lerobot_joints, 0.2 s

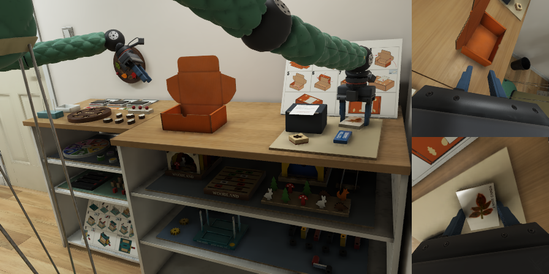R joints 50 29 -27 29 40 -77 -2, 927 -631 23, -1 0 -100, -20 -98 0, 69. L joints 38 41 -50 97 84 -67 -31, 771 140 195, 4 -64 -77, -92 -32 22, 36. Torso joints 916. Base. Camera -277 -783 400, 80 51 -33, 50 -86 -9
{"right_j1.pos": 49.9, "right_j2.pos": 29.3, "right_j3.pos": -27.0, "right_j4.pos": 29.3, "right_j5.pos": 40.3, "right_j6.pos": -76.8, "right_j7.pos": -2.1, "right_grip.pos": 63, "left_j1.pos": 38.2, "left_j2.pos": 41.1, "left_j3.pos": -49.6, "left_j4.pos": 96.8, "left_j5.pos": 83.7, "left_j6.pos": -66.9, "left_j7.pos": -31.3, "left_grip.pos": 33, "t1.pos": 915.7, "forward.pos": 0.0, "left.pos": 0.0, "turn_left.pos": 0.0}

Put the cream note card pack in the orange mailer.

{"right_j1.pos": 49.1, "right_j2.pos": 30.5, "right_j3.pos": -26.7, "right_j4.pos": 33.1, "right_j5.pos": 40.4, "right_j6.pos": -79.3, "right_j7.pos": -0.9, "right_grip.pos": 60, "left_j1.pos": 38.2, "left_j2.pos": 41.1, "left_j3.pos": -49.6, "left_j4.pos": 96.9, "left_j5.pos": 83.6, "left_j6.pos": -66.9, "left_j7.pos": -31.2, "left_grip.pos": 33, "t1.pos": 915.8, "forward.pos": 0.0, "left.pos": 0.0, "turn_left.pos": 0.0}
